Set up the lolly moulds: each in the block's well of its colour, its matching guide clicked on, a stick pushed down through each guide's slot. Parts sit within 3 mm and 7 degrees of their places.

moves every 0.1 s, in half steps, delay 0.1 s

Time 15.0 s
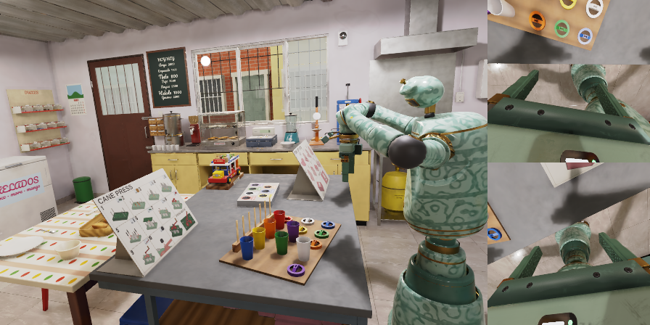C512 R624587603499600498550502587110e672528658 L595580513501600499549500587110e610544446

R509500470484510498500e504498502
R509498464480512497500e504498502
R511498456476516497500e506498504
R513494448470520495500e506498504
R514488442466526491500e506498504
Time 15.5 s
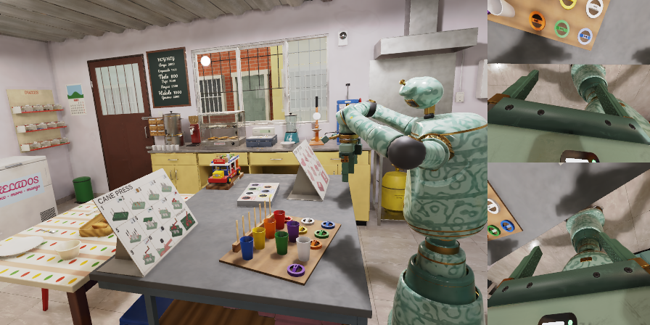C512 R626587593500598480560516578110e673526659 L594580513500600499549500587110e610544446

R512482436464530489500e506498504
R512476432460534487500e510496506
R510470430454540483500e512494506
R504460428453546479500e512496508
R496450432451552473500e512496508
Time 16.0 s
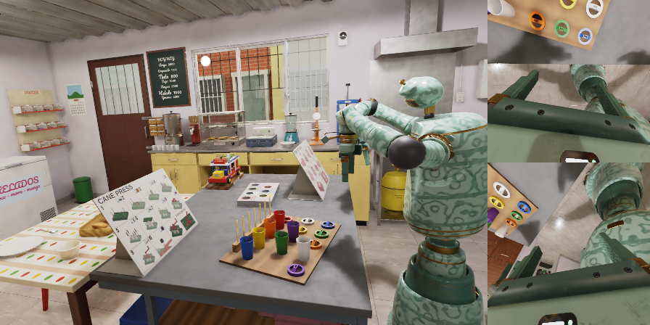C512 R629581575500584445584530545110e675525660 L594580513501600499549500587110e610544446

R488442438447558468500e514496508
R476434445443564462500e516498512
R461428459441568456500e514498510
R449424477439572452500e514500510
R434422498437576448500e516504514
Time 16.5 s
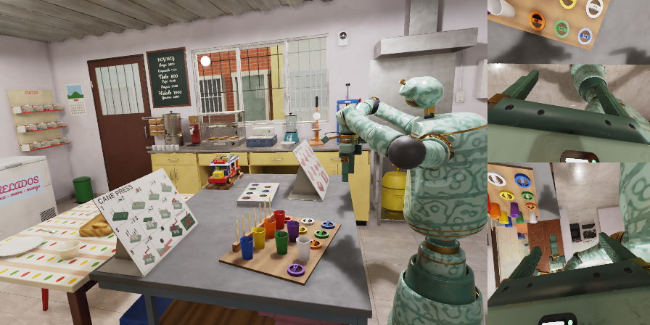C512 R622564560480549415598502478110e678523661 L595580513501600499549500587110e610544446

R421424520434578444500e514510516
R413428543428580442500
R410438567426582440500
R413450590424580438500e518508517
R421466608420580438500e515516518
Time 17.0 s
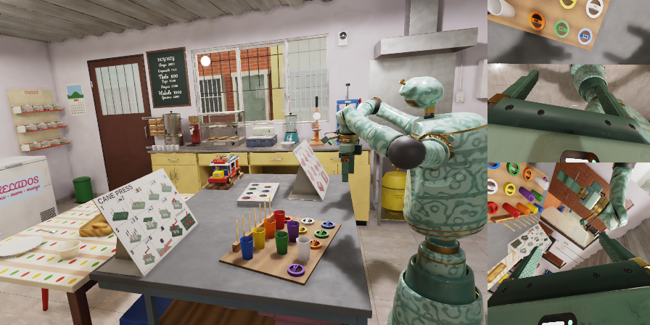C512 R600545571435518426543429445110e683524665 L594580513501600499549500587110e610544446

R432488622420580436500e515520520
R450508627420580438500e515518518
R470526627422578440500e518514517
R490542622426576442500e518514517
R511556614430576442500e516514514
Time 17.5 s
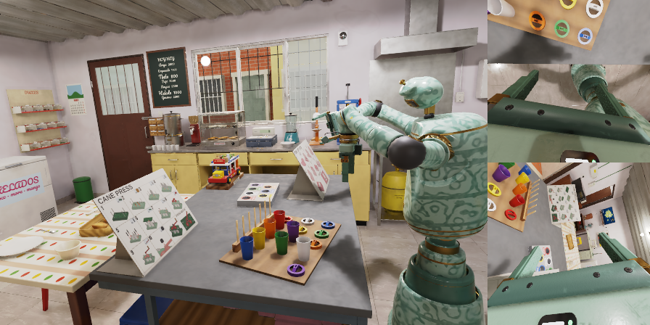C512 R586546604408528472468406512110e687528670 L594580513501600499549500587110e610544446

R531564603436574442500e514514512
R547566587442570446500e516512512
R560566574448568446500e518508513
R572562558453564449500e514506508
R579554546459560451500e512510508
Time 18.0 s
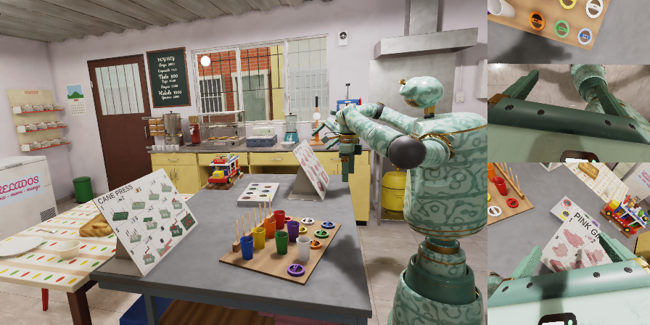C512 R597564629426567504463455581110e692532674 L595580513501600499549500587110e610544446

R583546536465554453500e514508508
R583538528471548455500e516506508
R581528520477542457500e510508506
R578520514481538459500e510506506
R572514510483532463500e508506504
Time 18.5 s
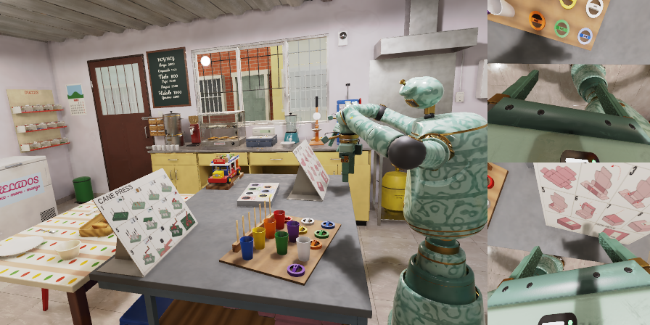C512 R619575637463592507496491599110e696534677 L595580513501600499549500587110e610544446

R566508508487528468500e510508506
R560504508491524472500e508506504
R552500505493520476500e508500502
R544498503493516478500e504504502
R536498503495512482500e502506502
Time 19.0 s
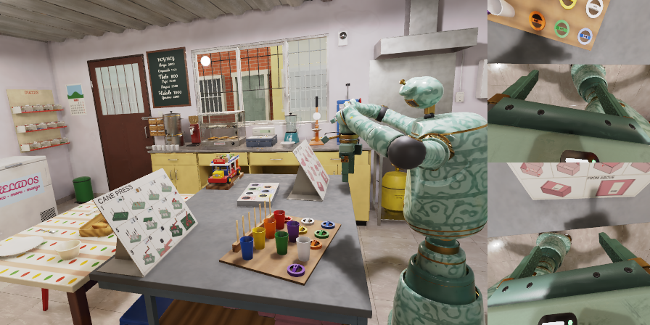C512 R636576639489599503518499598110e700536678 L595580513501600499549500587110e610544446

R528498503496508486500e506500502
R520498503498506490500e504502502
R514498500498506494500
R508498500
R504498500500500498500
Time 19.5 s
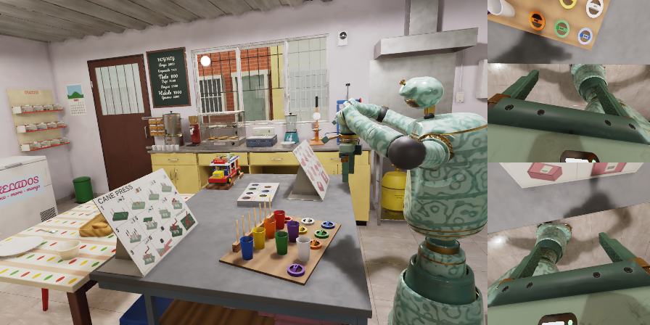C512 R642576640499600500525500597110e701537679 L595580513501600499549500587110e610545446

hold
hold
L498500498500500500462
L490506492502500502500
L478514483504500504500
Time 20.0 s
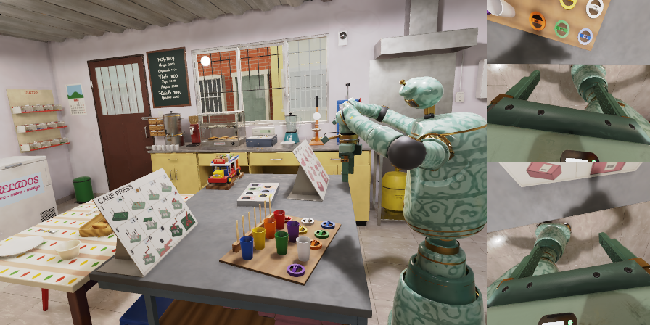C512 R642576640500600500525500597110e701536679 L594581513500600499549500587089e610545446

L459528471504500508500
L441538458506500512500
L431544452508500512500
L427546448508500514500
L427546448508500516500
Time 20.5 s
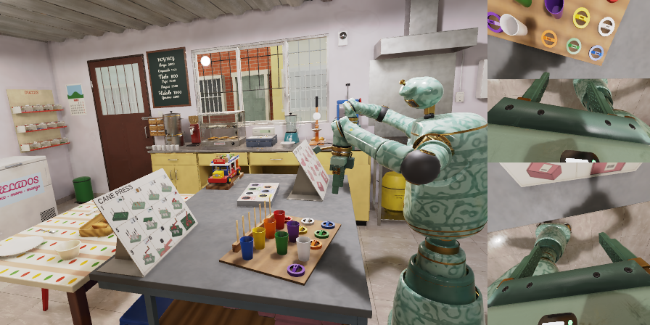C512 R642576640500600500524500597110e701537679 L580590503492600505549500587072e616553440

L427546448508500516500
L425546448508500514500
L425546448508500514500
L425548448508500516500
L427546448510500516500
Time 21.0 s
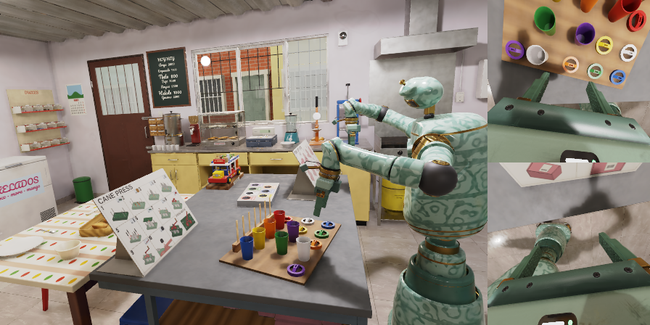C512 R642576640500600500524500597110e701537679 L560604488480597512549500587072e623560434

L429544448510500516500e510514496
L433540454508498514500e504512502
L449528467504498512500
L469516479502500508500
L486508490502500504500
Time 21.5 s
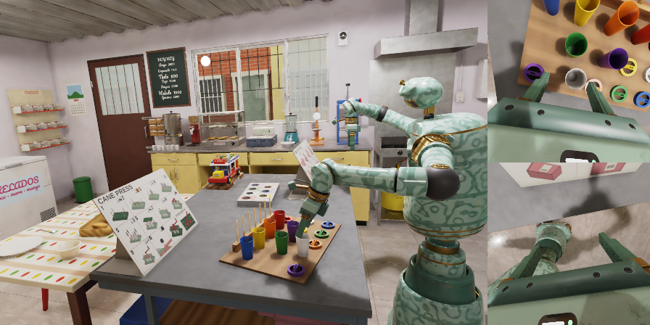C512 R642576640500600500524500597110e701537679 L544614476469593518549500587072e625563433

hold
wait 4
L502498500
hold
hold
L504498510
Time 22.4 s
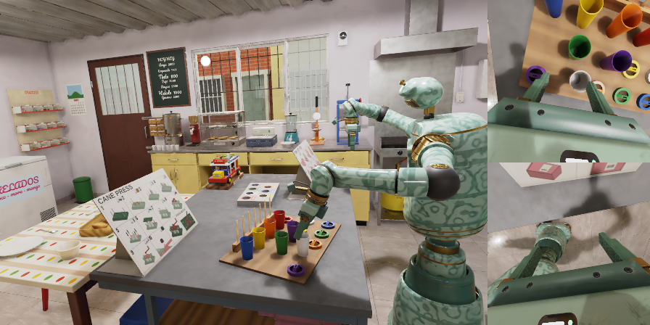C512 R642576640500600500524500597110e701537679 L543615476468593518549500587072e625563433

L505500522
L507512532
L509526536
L505538522
L502542508
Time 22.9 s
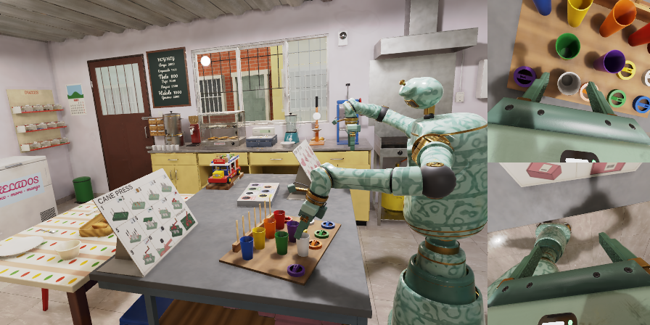C512 R642576640500600500524500597110e701537679 L544619483468593518549500587072e623562434

L500536500
L500526498
L502512500
hold
hold
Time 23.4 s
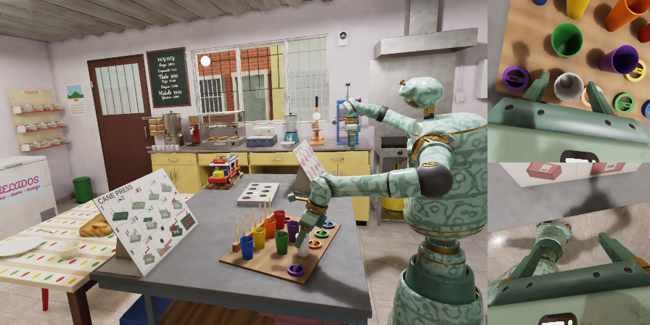C512 R642576640500600500524500597110e701537679 L544626483468593518549500587072e622562435

L500500500500500502471
hold
hold
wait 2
L502498498500500500495
hold
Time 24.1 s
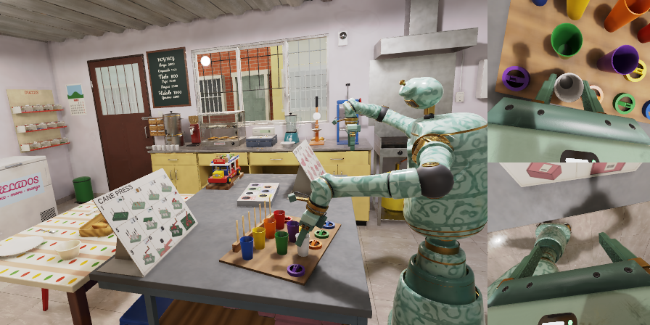C512 R642576640500600500524500597110e701537679 L544626483467593518549500587047e622562435

hold
hold
R488494494 L500482500
R478490487 L500460502
R474490483 L504432504
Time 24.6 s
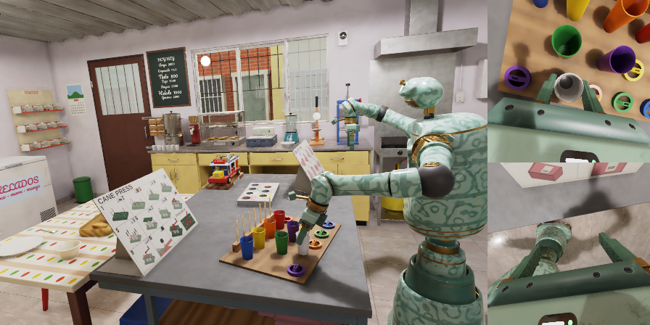C512 R640575639500600500524500597110e700536678 L544624483467593518549500587046e622562435

R476492485 L508408506
R486494492 L514398516500500498500
L521396527
L531402541
L538412553
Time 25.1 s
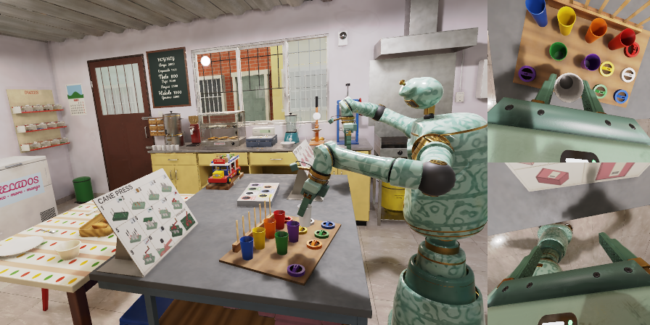C512 R636574636500600500525500597110e695534676 L548598487467593518549500587046e623560435

L546426563
L554438574
L560452580
L562464584e471466527
L563474588e469458531
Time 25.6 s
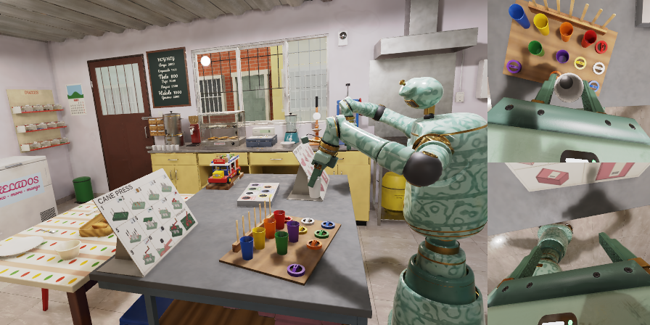C512 R636574636500600500525500597110e695534676 L561581507467593518549501587046e617554439

L565480590e467454537
L565484590
L565482588
L564482586
L562484582
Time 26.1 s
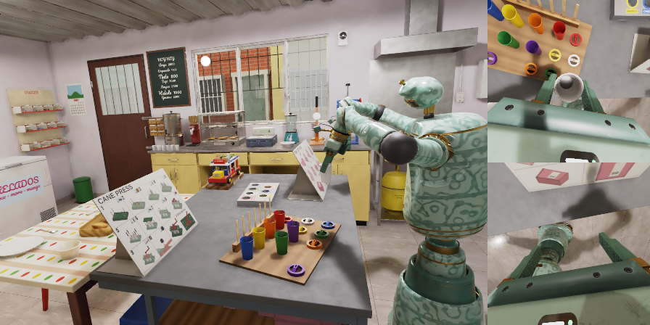C512 R636574636500600500524500597110e695534676 L578576531467593518549501587046e607542450

L548488563
L531492541
L513496518
R500498498 L504498504
hold
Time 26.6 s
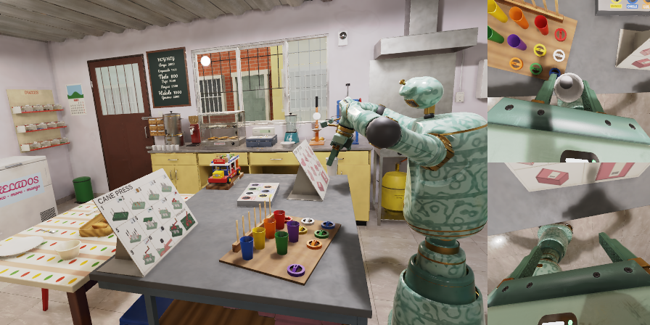C512 R636574636500600500524500597110e695534676 L586574543467593518549500587046e601532462

hold
hold
B502498496
B506495488
B511492479
B514488471
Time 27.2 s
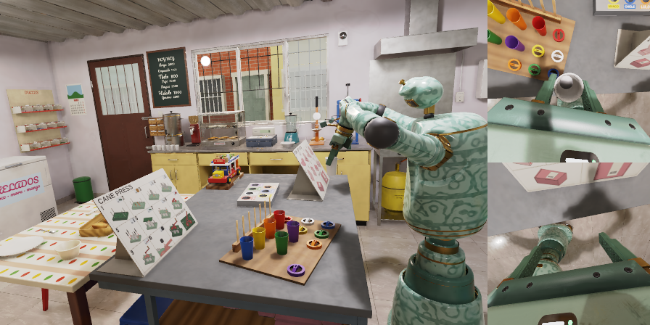C512 R637574638500600500526500597110e696534678 L586573546467593519550500586046e599532465

B517485465
B520483459
B522481455
B524480452
B524479451
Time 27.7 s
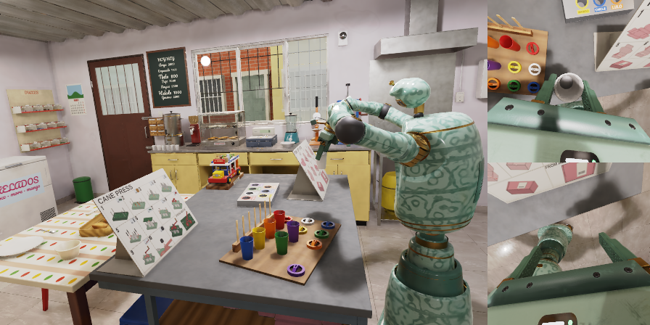C512 R647574660500600500539500592110e711534690 L583574576470593523562500578046e585532494

B524479451
B523480452
B521482456
B519484461
B516486467
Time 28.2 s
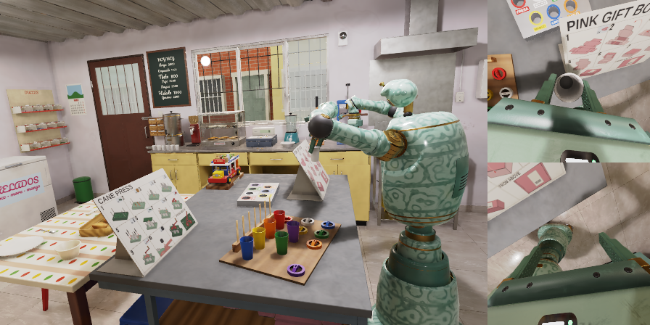C512 R664574687500600500556500583110e733534704 L586574616475593528575500566046e573532534

B513489474
B509493482
B505497490
hold
hold
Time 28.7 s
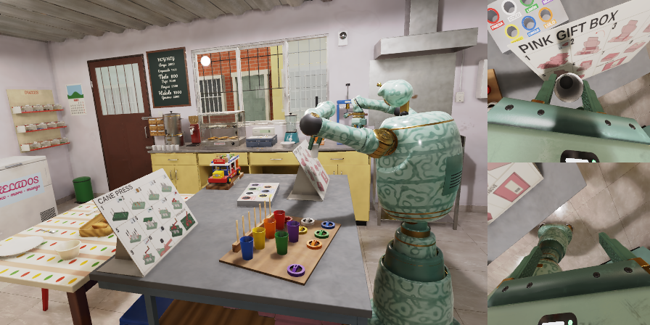C512 R674574698500600500563500578110e744534709 L590574634478593530581500559046e569532554

hold
hold
hold
hold
hold
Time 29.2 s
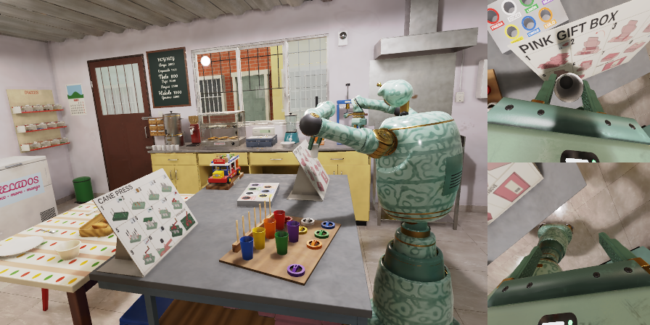C512 R674574697500600500563500578110e744534709 L590574634478593530581500559046e569532553

L492498484
L483498465
L468498437
L454498417
L441498410
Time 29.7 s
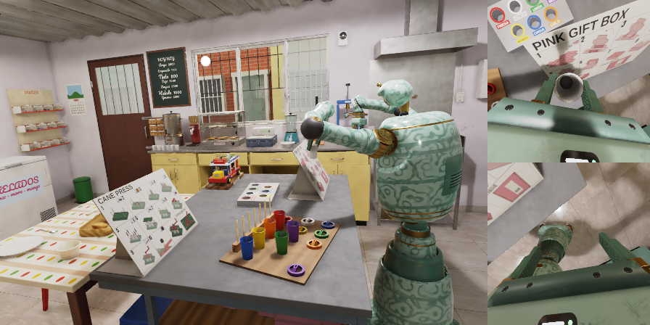C512 R674574698500600500563500578110e744534709 L586573626478592531581500559046e569537544

L430498420
L414500443
L401498471500500500500
L396498505
L397498531
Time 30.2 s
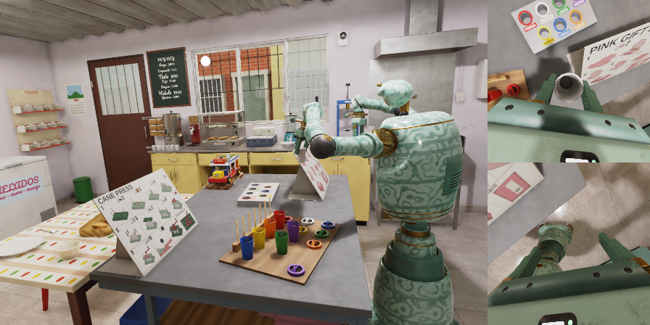C512 R674574697500600500563500578110e744534709 L565573608479593531581499558046e574552526

L399498547
L402498555
L404496557e482468562
L404496557e484466568
L404496557e488472570
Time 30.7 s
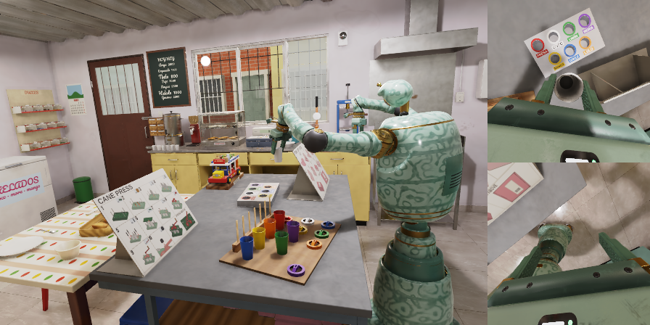C512 R674574697500600500563500578110e744534709 L537573620480593531581499558046e569545538

L404500557
L404506557
L408516557504498502500
L421544548
L439572536
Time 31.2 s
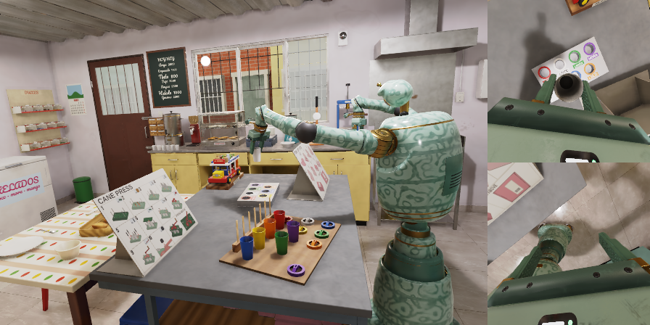C512 R674574697500600500563500578110e743534709 L511575634480593531581498559046e566540562

L463592523
L484604512
L496608504e494540494
L500602500e496536492
L500576500
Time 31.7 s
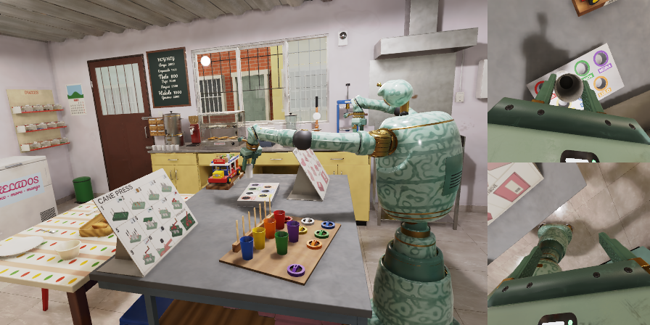C512 R674574697500600500563500578110e744534709 L502600640479592532581499559046e565551571

L500548500
L502522500
hold
hold
hold
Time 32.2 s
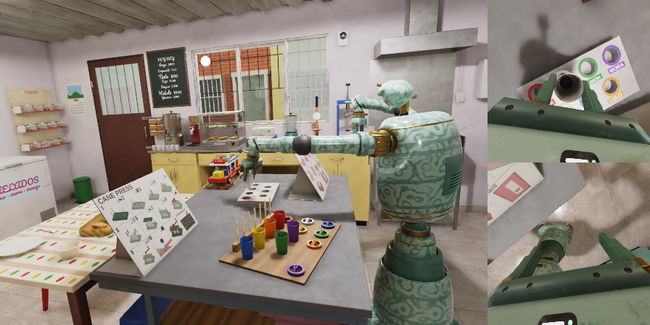C512 R674574697500600500563500578110e744534709 L502612639478592532581499559046e564556571

L498500500
L494502498
L496502498498500502500
hold
L500498498500500500500
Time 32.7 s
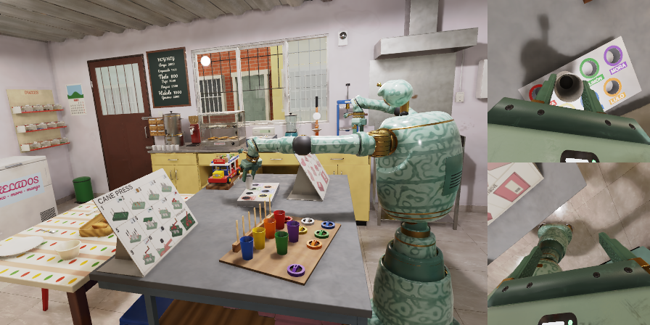C512 R674574697500600500563500578110e744534709 L501613639478592531581500559046e564556571

hold
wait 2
L502498500
L502504500
L500516498
L500530498
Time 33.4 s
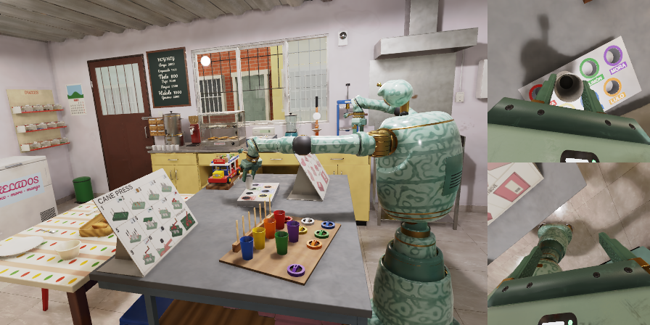C512 R674574697500600500563500578110e744534709 L501613639478592531581499559046e564556571

L500542498
L500546500
L500542500
L502534498
L502524500
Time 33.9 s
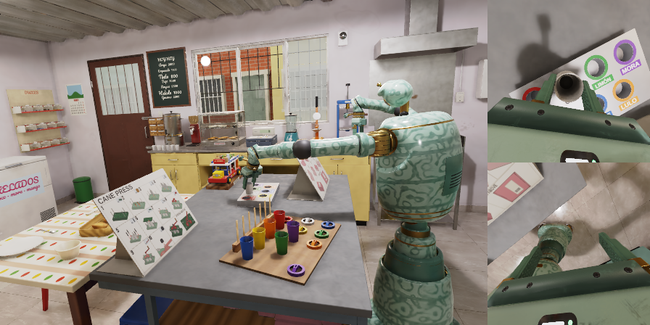C512 R674574697500600500563500578110e744534709 L501624639478593531581499559046e564561573

L500512500
hold
hold
hold
L502502498500500500516
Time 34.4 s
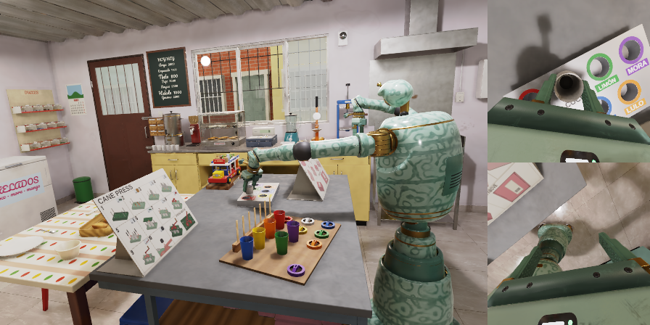C512 R674574697500600500563500578110e744534709 L501627639478592531581500559046e565563573

hold
L500500500
hold
L502488500
L502472498
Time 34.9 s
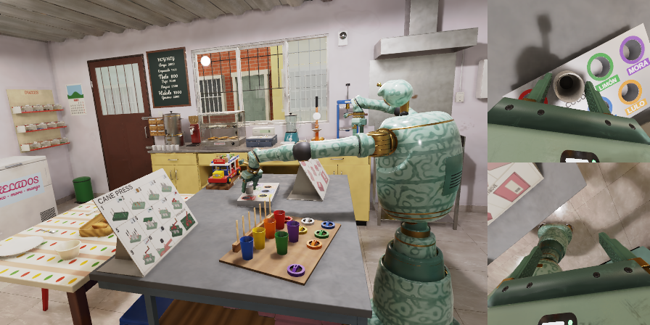C512 R674574697500600500563500578110e743534709 L501628639478592531581500559062e565563573

L502448494
L504422486e497458476
L511420460500500500509
L520442427
L525468405
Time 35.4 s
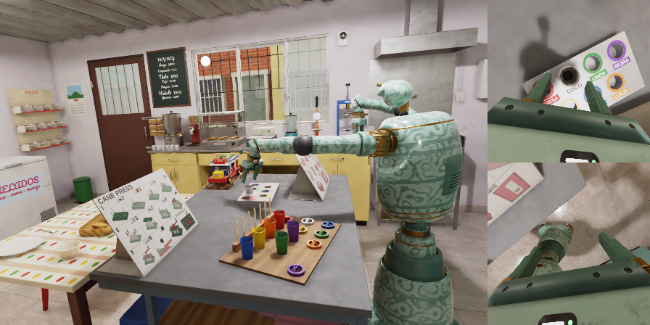C512 R674574698500600500563500578110e743534709 L503611633478592531581500559072e564555565

L527484397
L529490393
L531492393
L529492393
L529492393
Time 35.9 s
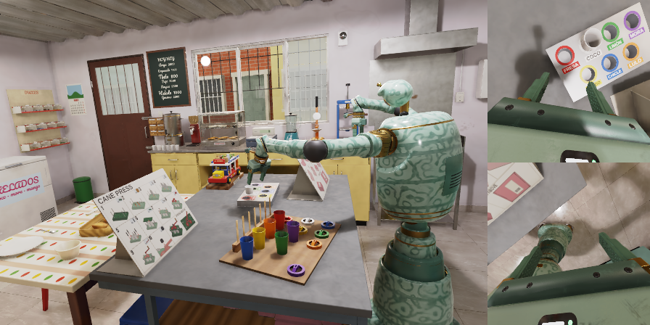C512 R674574697500600500563500578110e744534709 L511607605477592532581500559071e569556535

L529492393498500498500
L529492393
L529492393498500500500e554524428
Re500500500 L529492393e558530434
L529490393e560528440
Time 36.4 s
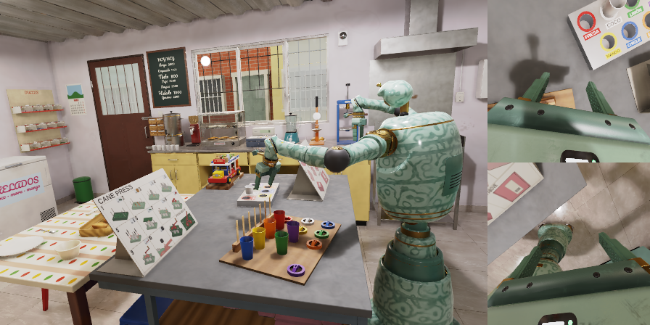C512 R674574697500600500563500578110e743534709 L520605576477592531581500559071e583561512

L529490393e562524446
L529494393e561522452
L529496393e559518458
L527516403498502500500e555522468
L520546421e549526475
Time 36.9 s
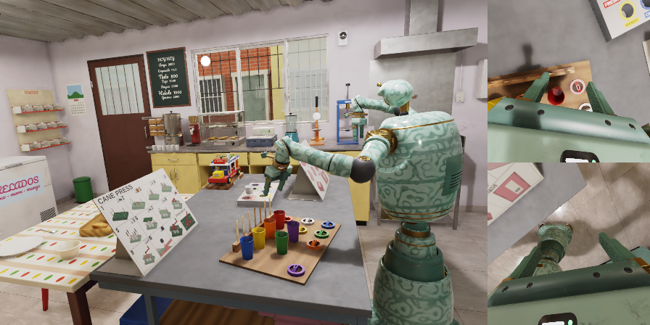C512 R674574697500600500563500578110e744534709 L528603548478592531581500559071e600568498

L514560446e536526485
L507550476e518520495
L502532494e504510500
Le502504500
L500502498
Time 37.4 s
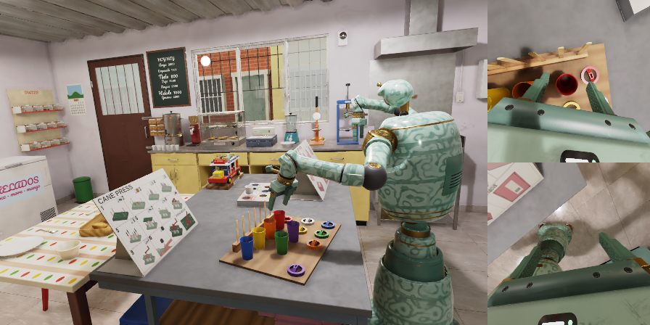C512 R674574697500600500563500578110e744534709 L531615539478593531581500558071e608574494

hold
hold
L502508498
L504520498
L502534498
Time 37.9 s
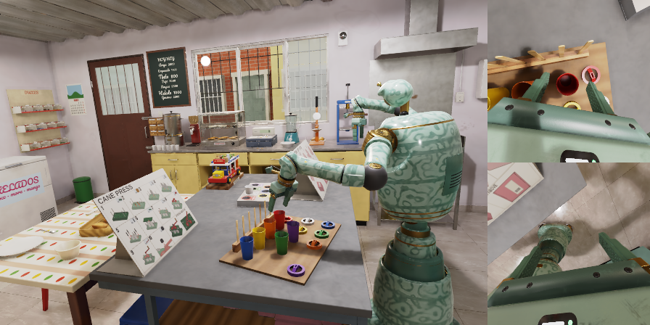C512 R674574697500600500563500578110e744534709 L531617538478593531581500558071e609575494

L500542498e502520504
L500538498e502520504
L500526498e504514502
L502512500
L502504500
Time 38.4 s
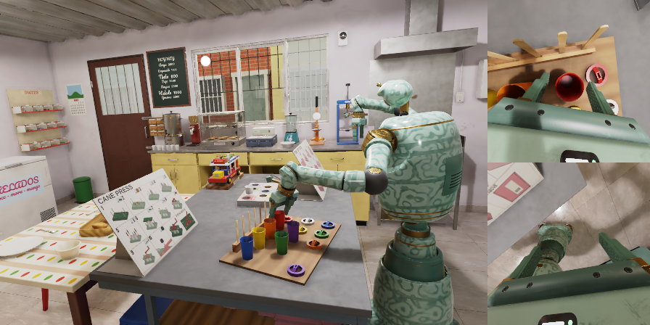C512 R674574697500600500563500578110e744534709 L531626538478593531582500558071e610579495

hold
L500500500500498500473
hold
hold
hold
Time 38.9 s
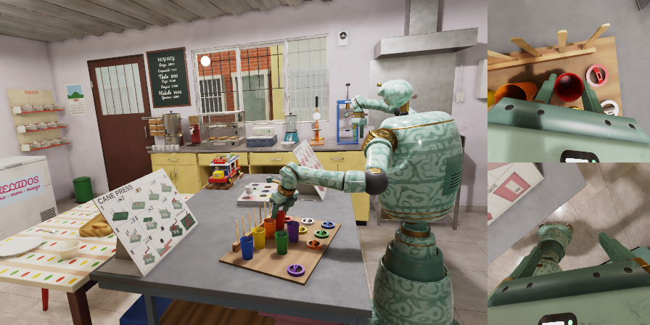C512 R674574697500600500563500578110e744534709 L531626538478593531581500559047e610579495

hold
L500498498500500500497
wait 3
L502482500
L502460500
L500432502e494474496
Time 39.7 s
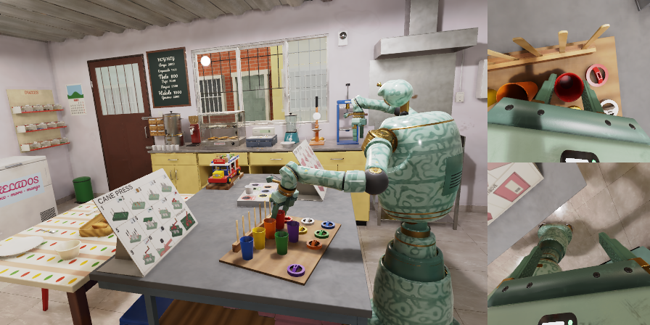C512 R674574697500600500563500578110e744534709 L531625538478593531581500559047e610578495

L500408506e484466500
L498396512e476462503
Re498500500 L493394520e470458509
L487400534e457456519
L483408550500502498500e447458528
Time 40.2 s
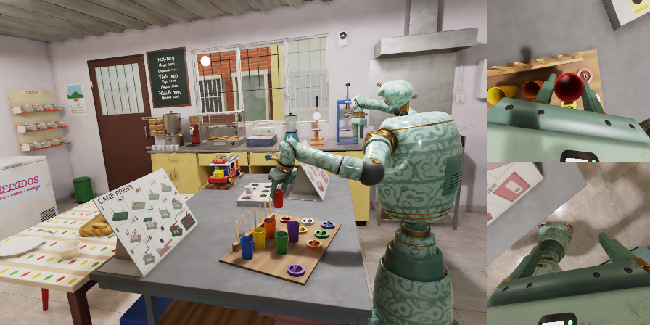C512 R674574697500600500563500578110e743534709 L530600540477593530581500559047e605569495

L474422567
L468438581
L463460591
L463478595
L461492599
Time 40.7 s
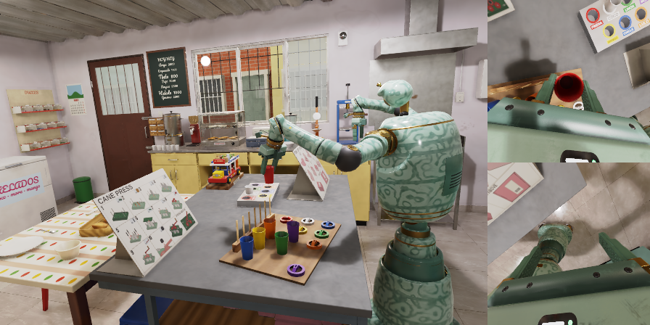C512 R674574697500600500563500578110e743534709 L522581559479593530581500558047e589559506

L459504601
L459514601
L461518599
L461518597
L459518597e464490581
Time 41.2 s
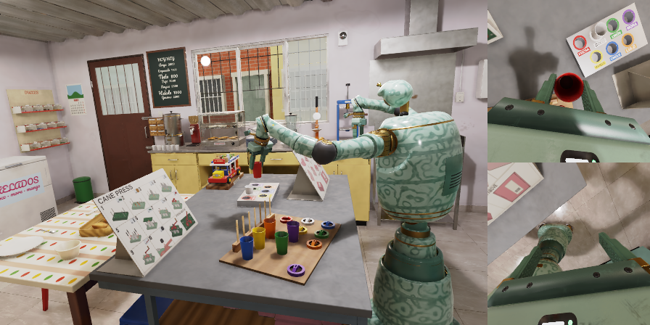C512 R674574697500600500563500578110e743534709 L511583587479593530581500558047e573556526

L459522597
L461526595
L466548585
L470566571
L479582547
